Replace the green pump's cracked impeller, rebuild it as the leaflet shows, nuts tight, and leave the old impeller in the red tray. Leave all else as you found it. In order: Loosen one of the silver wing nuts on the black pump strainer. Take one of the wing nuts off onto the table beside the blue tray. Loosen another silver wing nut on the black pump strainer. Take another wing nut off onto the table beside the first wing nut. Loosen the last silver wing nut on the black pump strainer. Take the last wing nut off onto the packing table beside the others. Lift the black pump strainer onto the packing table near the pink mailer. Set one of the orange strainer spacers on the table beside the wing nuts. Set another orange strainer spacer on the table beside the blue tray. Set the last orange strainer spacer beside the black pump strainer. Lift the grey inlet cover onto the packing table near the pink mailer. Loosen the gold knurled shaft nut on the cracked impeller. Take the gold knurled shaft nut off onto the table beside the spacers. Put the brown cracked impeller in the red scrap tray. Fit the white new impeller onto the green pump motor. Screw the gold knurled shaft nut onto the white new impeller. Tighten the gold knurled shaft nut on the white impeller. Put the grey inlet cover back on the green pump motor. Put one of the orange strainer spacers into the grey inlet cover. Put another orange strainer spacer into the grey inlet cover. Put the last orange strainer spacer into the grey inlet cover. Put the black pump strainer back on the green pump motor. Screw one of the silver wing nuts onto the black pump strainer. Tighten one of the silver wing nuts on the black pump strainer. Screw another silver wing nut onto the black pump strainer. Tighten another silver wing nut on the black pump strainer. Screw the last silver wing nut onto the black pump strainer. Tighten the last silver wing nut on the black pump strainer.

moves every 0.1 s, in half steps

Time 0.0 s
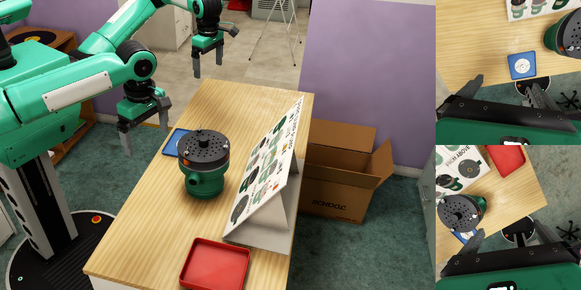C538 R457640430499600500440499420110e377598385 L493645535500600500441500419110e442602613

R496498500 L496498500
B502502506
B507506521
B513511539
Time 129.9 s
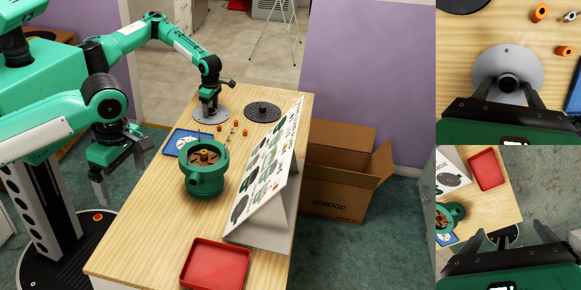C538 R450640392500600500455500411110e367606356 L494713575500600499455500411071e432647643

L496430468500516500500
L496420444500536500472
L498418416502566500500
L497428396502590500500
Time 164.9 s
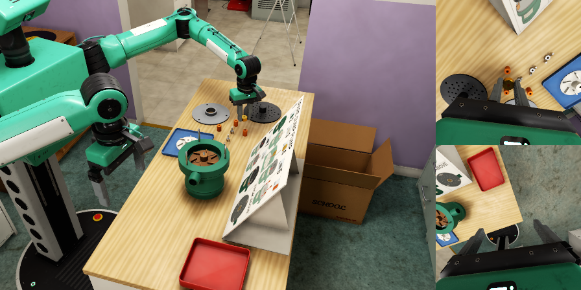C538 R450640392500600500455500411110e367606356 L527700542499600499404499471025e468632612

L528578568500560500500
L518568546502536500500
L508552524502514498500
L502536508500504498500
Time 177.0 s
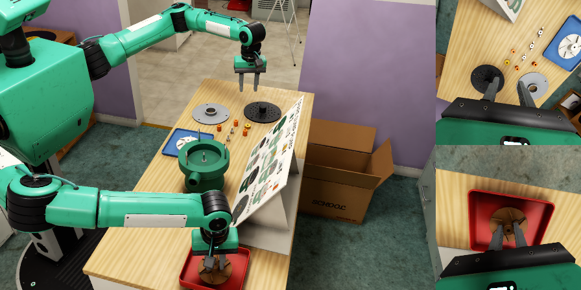C538 R499712389500600499400500494023e409637378 L530674553500600499400500493042e463628617

hold
hold
R496498498500500500519
hold
hold
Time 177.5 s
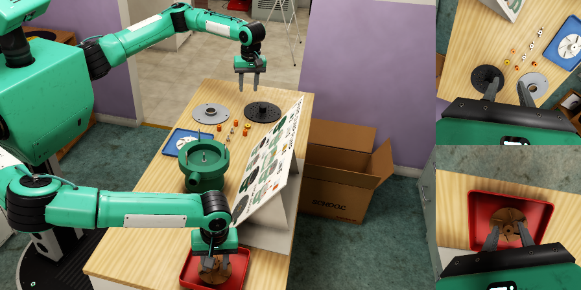C538 R499712389500600499400500494042e409637378 L530674553500600499400500493042e463628617

hold
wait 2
R496478500 L492484496
R494456500 L484474492
R482428494 L466478482500494500500
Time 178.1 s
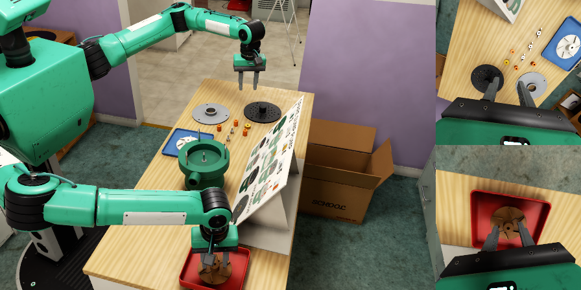C538 R499708389500600499400500493042e408634377 L529671552500600499400500494042e463628617

R468412488 L448496472500488500500
R446402480 L428518458500476500500
R430404476 L414534450500464500500
R422408472 L404542445500454500500e496506506
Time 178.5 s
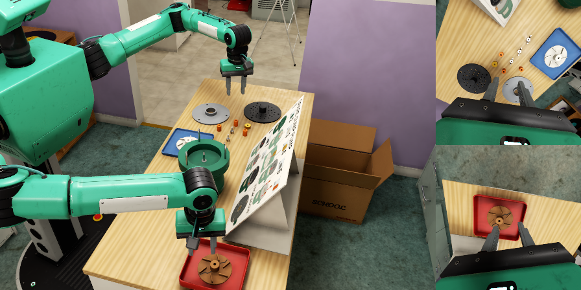C538 R489690386500600499400500493042e398624369 L515674545500600500403500477042e461629620

R424412472 L400546443500448500500e500500500
R434428476 L400546443500444500500
R446450482 L400546443498442500500
R462478488 L400548443498444502500
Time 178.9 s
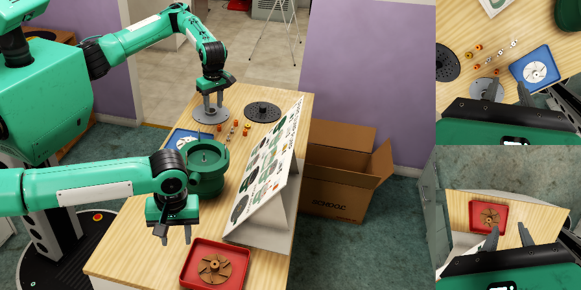C538 R476675381500600499400500493042e385616362 L495684533501600500419501442042e461630620

R476498492 L404546445498450502500
Re496498498 L416544452500462502500e522494472
L432542460500474500500
L456536476500486500500
